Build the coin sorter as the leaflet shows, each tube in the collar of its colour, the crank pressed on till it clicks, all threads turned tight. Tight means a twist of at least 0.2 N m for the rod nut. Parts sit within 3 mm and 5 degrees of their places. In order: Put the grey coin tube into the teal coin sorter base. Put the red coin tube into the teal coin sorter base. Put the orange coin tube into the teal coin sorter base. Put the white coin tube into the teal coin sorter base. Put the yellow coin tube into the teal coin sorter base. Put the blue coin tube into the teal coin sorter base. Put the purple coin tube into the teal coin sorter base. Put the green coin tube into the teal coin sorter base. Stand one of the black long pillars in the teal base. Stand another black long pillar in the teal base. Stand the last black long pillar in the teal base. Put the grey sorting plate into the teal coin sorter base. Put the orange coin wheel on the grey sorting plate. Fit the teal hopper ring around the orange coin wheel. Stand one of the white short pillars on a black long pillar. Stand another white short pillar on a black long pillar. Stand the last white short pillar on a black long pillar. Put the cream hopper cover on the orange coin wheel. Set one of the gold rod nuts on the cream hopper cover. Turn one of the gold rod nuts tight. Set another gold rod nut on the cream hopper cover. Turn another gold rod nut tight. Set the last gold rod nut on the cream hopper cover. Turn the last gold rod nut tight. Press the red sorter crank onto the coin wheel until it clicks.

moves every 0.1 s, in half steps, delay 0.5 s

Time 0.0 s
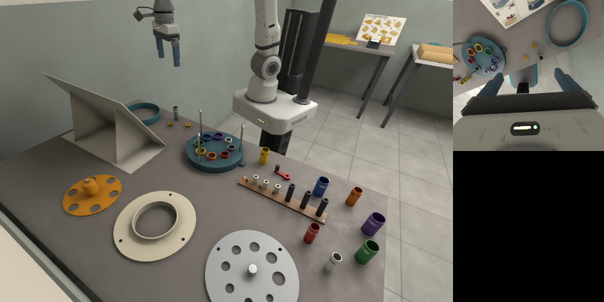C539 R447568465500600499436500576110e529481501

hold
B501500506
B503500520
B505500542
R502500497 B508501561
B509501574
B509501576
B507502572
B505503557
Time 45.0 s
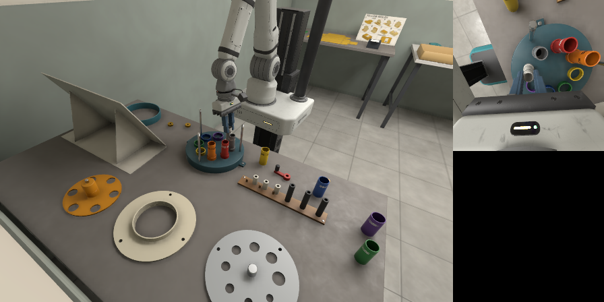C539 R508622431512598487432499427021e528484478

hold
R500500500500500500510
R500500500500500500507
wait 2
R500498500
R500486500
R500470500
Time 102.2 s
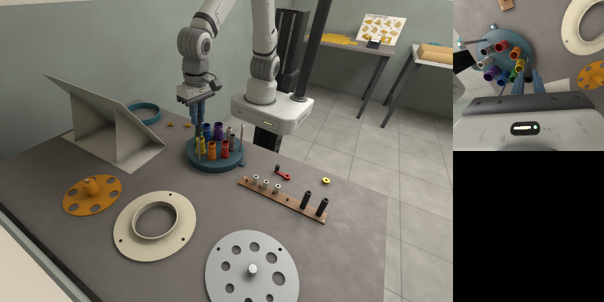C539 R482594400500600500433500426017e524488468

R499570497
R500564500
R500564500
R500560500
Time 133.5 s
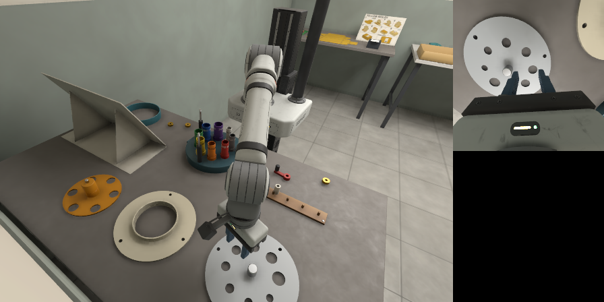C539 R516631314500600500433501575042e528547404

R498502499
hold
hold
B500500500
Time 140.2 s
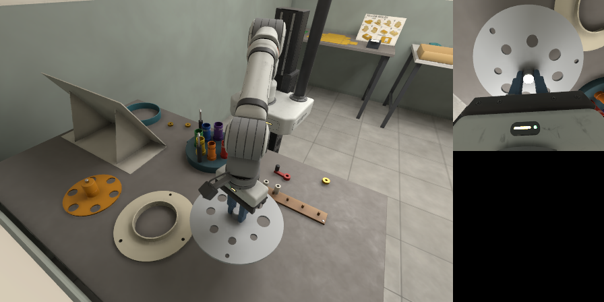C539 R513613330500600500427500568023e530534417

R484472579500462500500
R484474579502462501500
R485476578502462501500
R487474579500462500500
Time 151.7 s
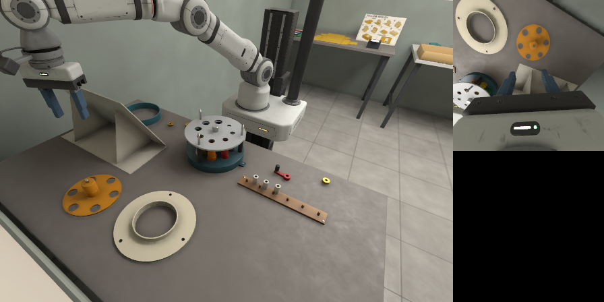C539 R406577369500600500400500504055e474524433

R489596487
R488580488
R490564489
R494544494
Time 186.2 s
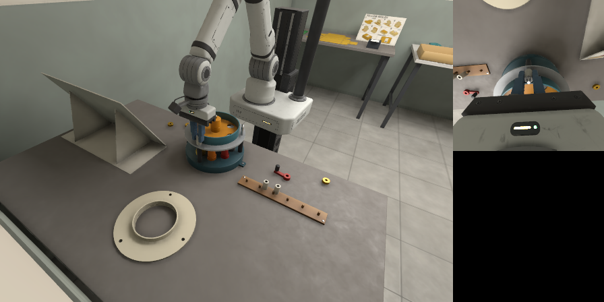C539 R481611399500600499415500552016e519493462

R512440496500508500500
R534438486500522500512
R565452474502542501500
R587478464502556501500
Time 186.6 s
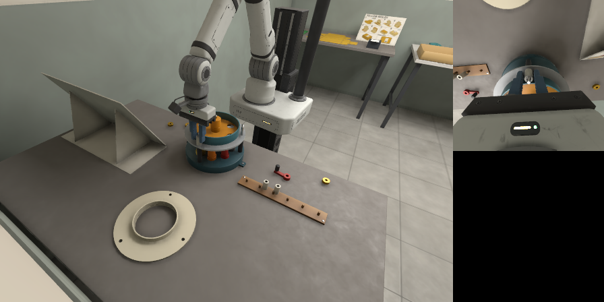C539 R481610399500600499415500552023e519493462

R594508461500560500500
R591532462498560499500
R588548463500558500500
R587556464500556500500
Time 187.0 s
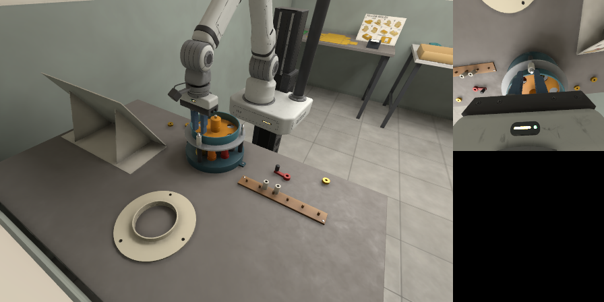C539 R485600397500600499419500558023e523490466

R587558464498556499500
R585558465498556499500
R585558465498554499500
R579558466498552499500
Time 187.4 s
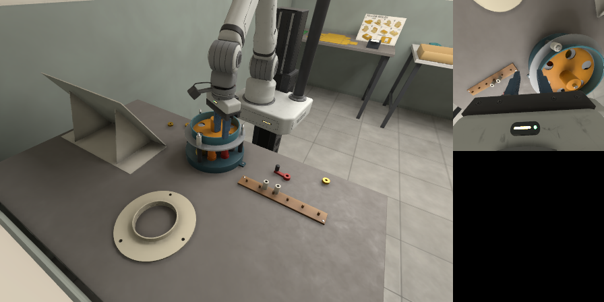C539 R501599391499600500445500583035e530490464

R574556470498548499500
R562554475498540499500
R545550480500530500500
R526540488500518500500
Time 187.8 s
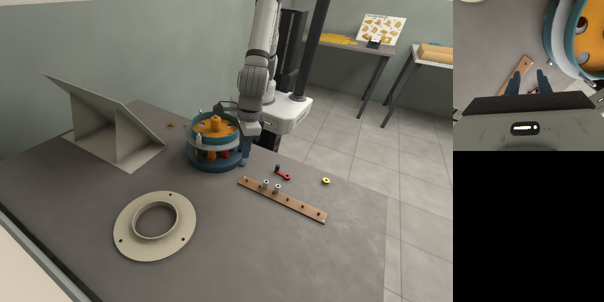C539 R520610383499600500483500598035e536494454

R512530496498508499500
R503518499
R499508502
hold
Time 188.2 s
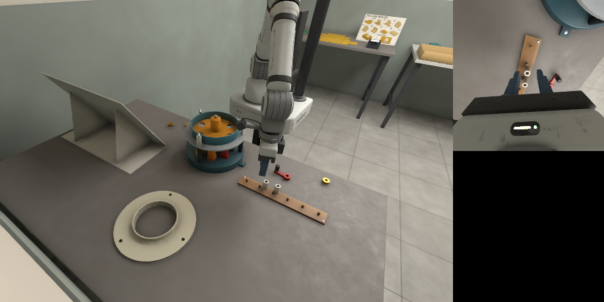C539 R537624376499600500522500598035e542500444

hold
hold
hold
hold
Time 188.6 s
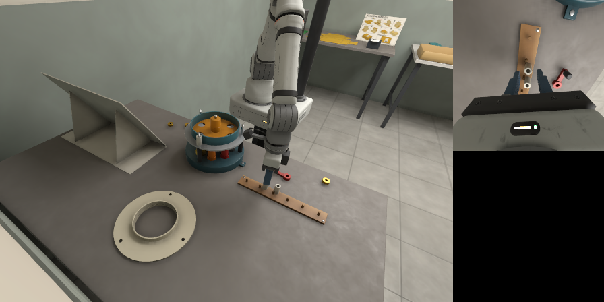C539 R541631375500600500530500595035e543504439

hold
R501502498
R503506499
R503508499
R503508499
R503508499
R502510501
R500510500
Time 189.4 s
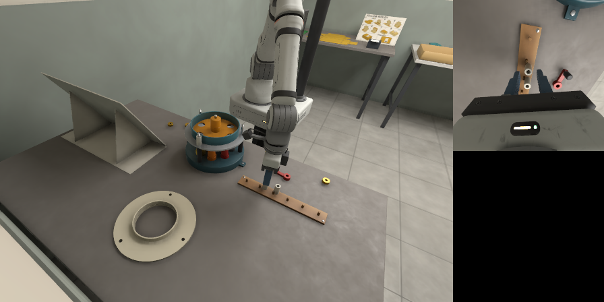C539 R541631375500600500530500595035e543504439

R500510500
R500510500
R500510500
R500508500500500500491
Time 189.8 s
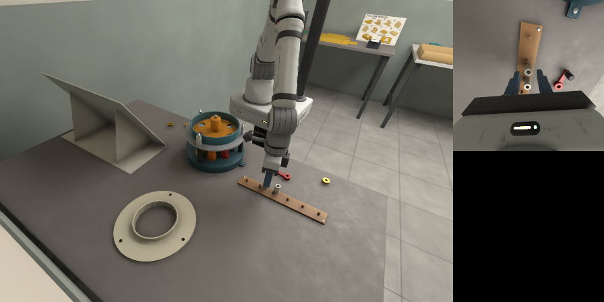C539 R541633374500600500530500595035e543505438

R500508500
R500506500
R500504500
hold
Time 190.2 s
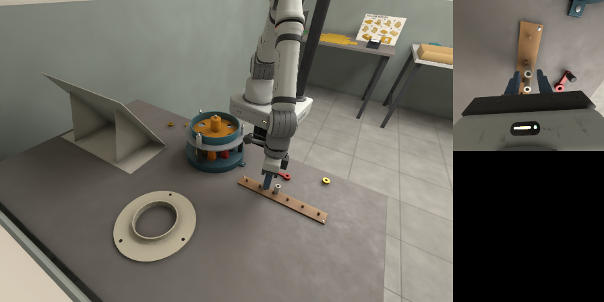C539 R542635374500600500530500595035e543506437

R500500500500500500474
hold
hold
hold
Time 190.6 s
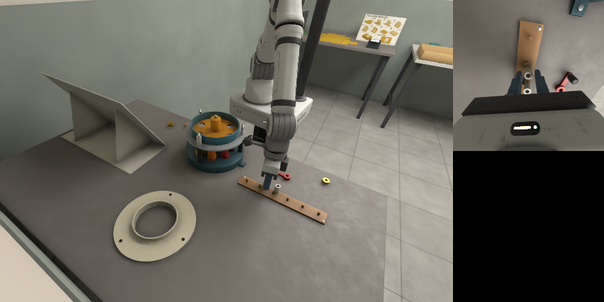C539 R542637374500600500530500595026e543507436

hold
hold
R500486500
R501472503
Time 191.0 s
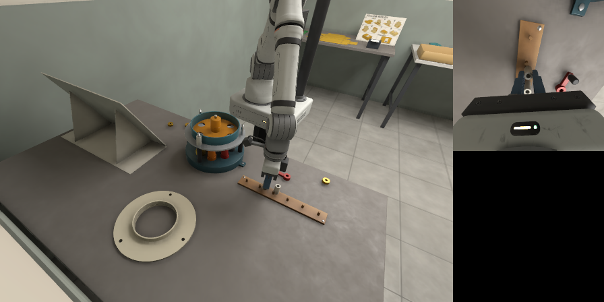C539 R542637374500600500530500595016e543507436

R495456511
R490446524
R478438543500496500500
R470436561
R466434571502496501500
R466434571502494501500
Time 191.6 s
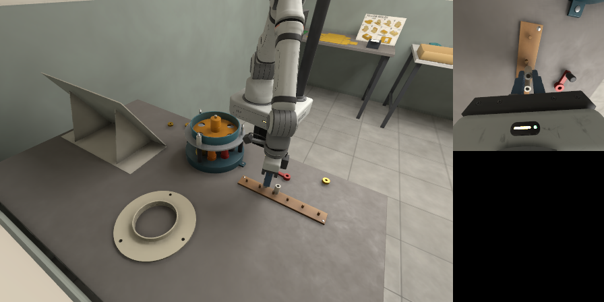C539 R542633375500600500530500595016e543506437

R467432569502494501500
R467430569500494500500
R466432571
R466436571502496501500
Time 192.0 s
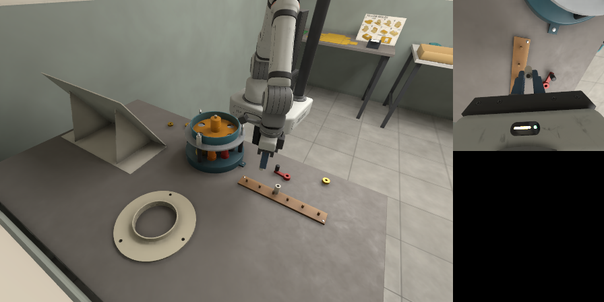C539 R537622383500600499528501596016e542497449

R467444569503494499500
R470456564
R476476551502496501500
R483494536
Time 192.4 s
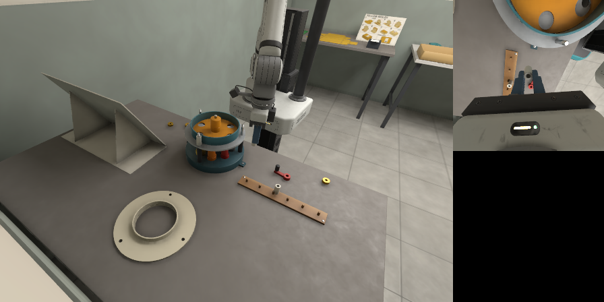C539 R530606399500600499524501597016e540487467

R489510519
R496516507
R500512500
hold
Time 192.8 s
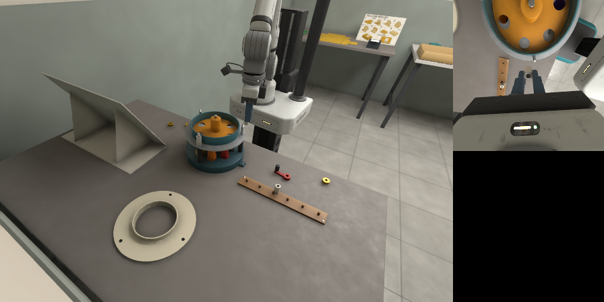C539 R523595413500600499521501598016e541481485

R500500500
hold
hold
R498504499498500499500
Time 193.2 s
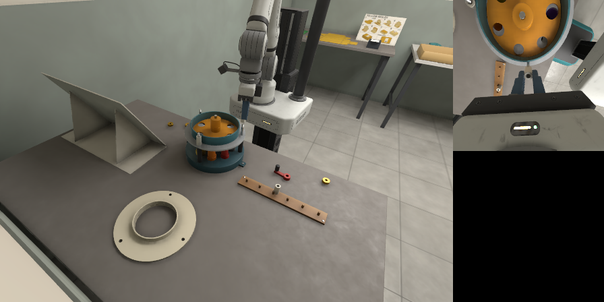C539 R521597416499600500520500598016e541481488

R498508499
R500510500
R500510500
R500510500
R500510500
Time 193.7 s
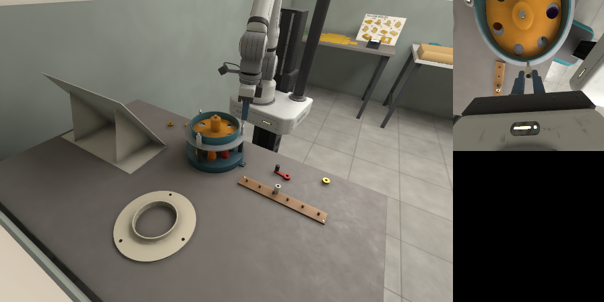C539 R521598416499600500520500598016e541481487

R500510500
R500510500
R500510500
R500510500
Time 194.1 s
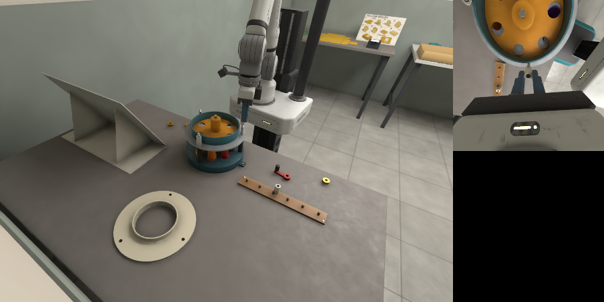C539 R521599416500600499520501598016e540481486

R500508500
R500508500
R500510500
R500500500
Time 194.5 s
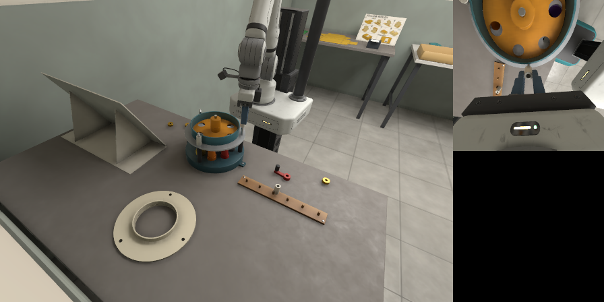C539 R521602416500600499520501598016e540481485

hold
hold
hold
hold
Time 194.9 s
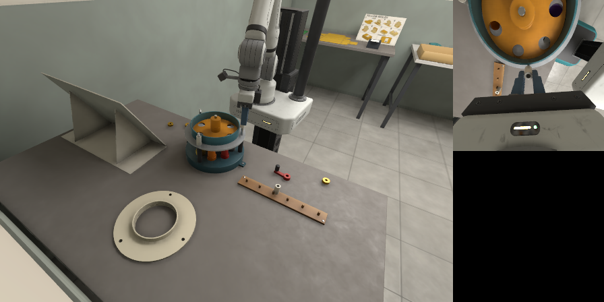C539 R521602416500600499520501598016e540482484

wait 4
R503502502
hold
R499500502
R495500501
R498500496
R502502497
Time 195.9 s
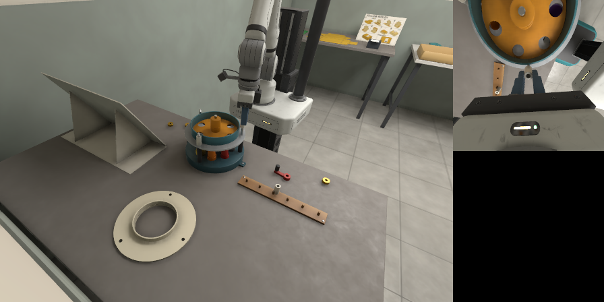C539 R521602416500600499520501598016e540482484

R502502501
R500500504
R496500500
R496502495
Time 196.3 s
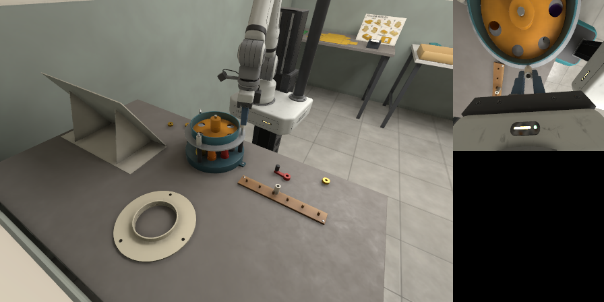C539 R521603416500600499520501598016e540482484

R499502497
R500502500499498502500
hold
hold
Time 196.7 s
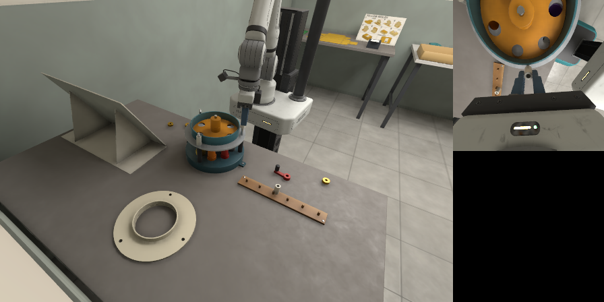C539 R521603417500600499520501598016e540482484

hold
R500512500
R500526500
R500532500
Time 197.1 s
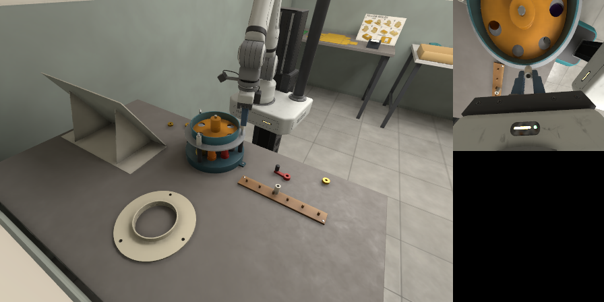C539 R521603416500600499519501598016e540482483

R500530500
R500524500
R500516500
R500506500
hold
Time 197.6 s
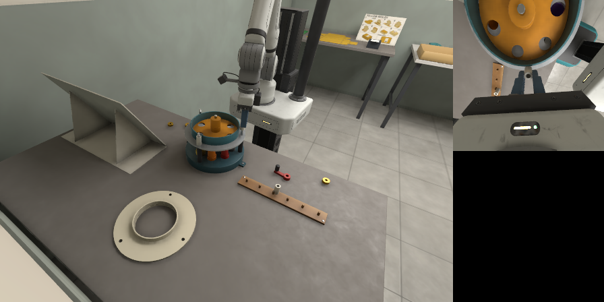C539 R521606416500600499519501598016e539482482

hold
R500502500500500500510
R500502500500500500507
hold
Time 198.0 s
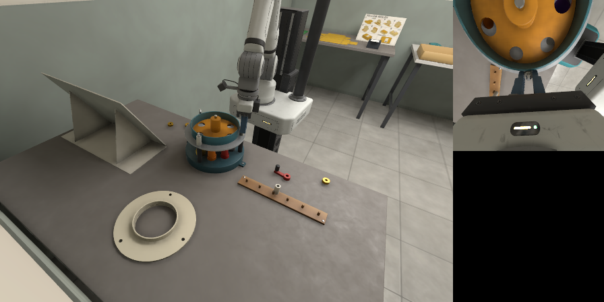C539 R521611416500600499519501598016e538483478

hold
hold
hold
R500492500
R500478500
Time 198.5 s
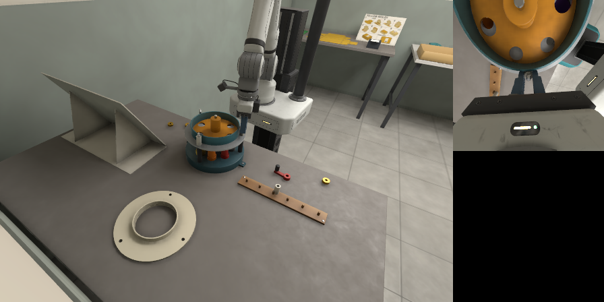C539 R521611416499600499519501598020e538483478

R503460495500498500500
R509444485500492500500
R523450462500480500512
R539472437500466500500
R551506421501460498500
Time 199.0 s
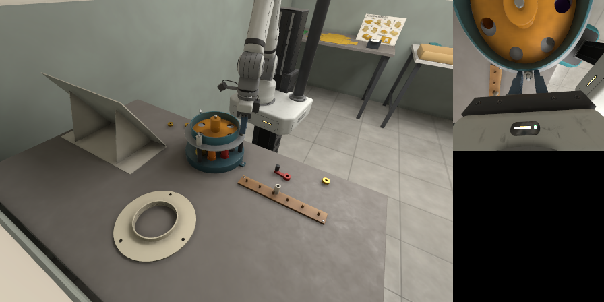C539 R521611416500600499519501598023e538483478

R553534417501458498500
R550552423500460500500
R547562428500462500500
R544568428500462500500
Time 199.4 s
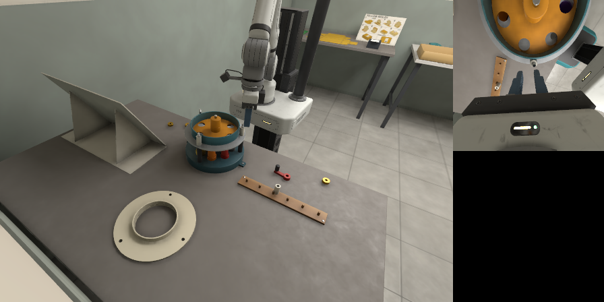C539 R524601411499600499509501600023e540482482

R544568428499462497500
R544564431499464497500
R542556434498466499500
R538546441498470499500
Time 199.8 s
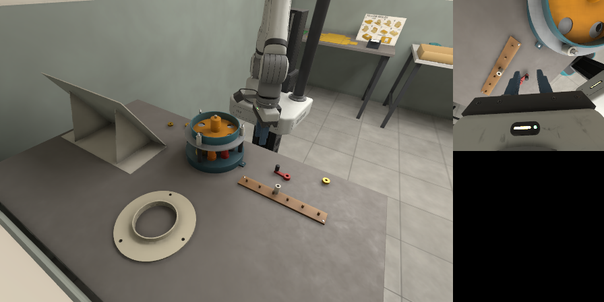C539 R535608394500600500480500598035e541487467

R530534450498474499500
R521526466498482499500
R510522483
R503516495500498500500
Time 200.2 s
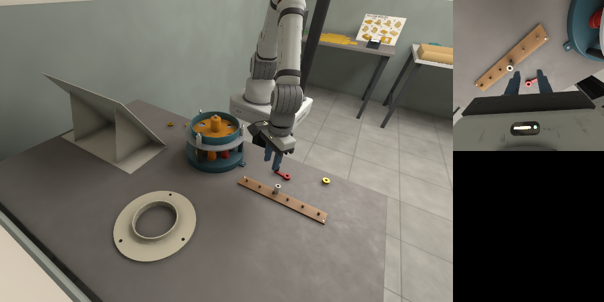C539 R544622380500600500454500589035e544496449

hold
hold
hold
hold
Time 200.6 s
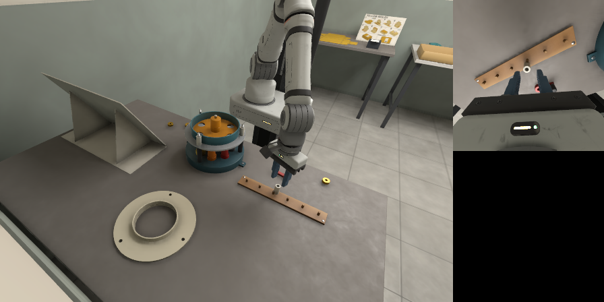C539 R550629371501600500441500580035e547504439

hold
hold
hold
R502502501
R502506501
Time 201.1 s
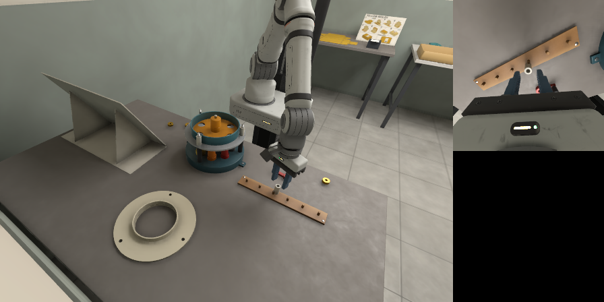C539 R550630371501600500440500580035e548506437

R502510501499500502500
R502510501
R502510501
R500510500
R498510499
R500510500
R500510500
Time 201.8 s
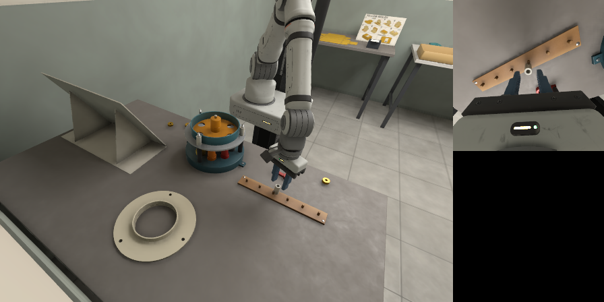C539 R551632371500600500440500580035e548506437

R500510500
R500508500500500500491
R500508500
R500508500
